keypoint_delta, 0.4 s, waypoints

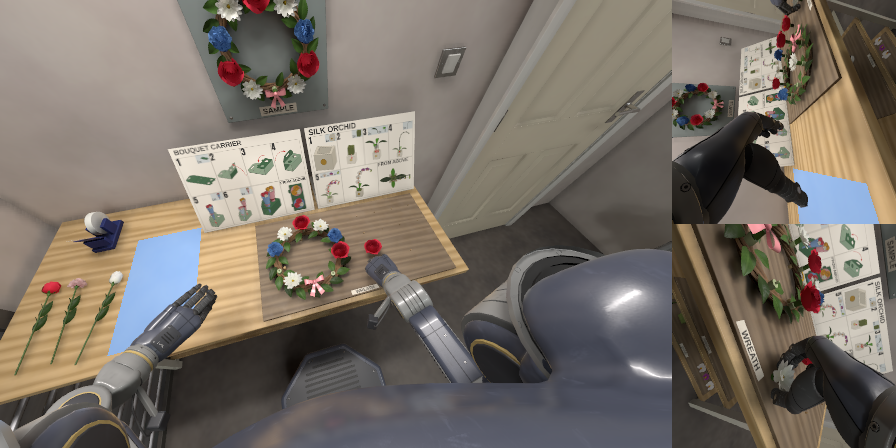R 145 679 276, 33 90 28, -65 0 76, 29, tips 15 25 124, 24 69 125, 6 69 125, -10 40 66, -21 39 60. L -357 573 135, -40 73 56, -75 9 -66, 96, tips 15 12 123, 21 -106 124, 4 -106 125, -13 -107 122, -28 -104 102. Base. Head -15 55. Camera 708, 0 82 57, 100 0 0

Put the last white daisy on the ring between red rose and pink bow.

R500500500497500504503500496t501503499i500499500m501496499r500500497l500500497 L500500500 B500500500
